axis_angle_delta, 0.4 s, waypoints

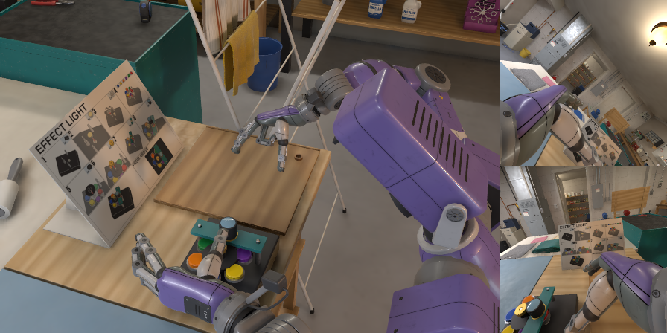R 507 -170 228, 17 62 -76, 97 -26 0, 96, tips 15 -12 123, 24 106 124, 7 106 126, -10 41 66. L 482 253 404, 47 -88 -8, -88 -47 -4, 96, tips 15 12 123, 21 -106 124, 4 -106 125, -13 -107 122. Base. Camera 210 722 986, 26 -72 -64, -94 -33 -1

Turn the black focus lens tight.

done
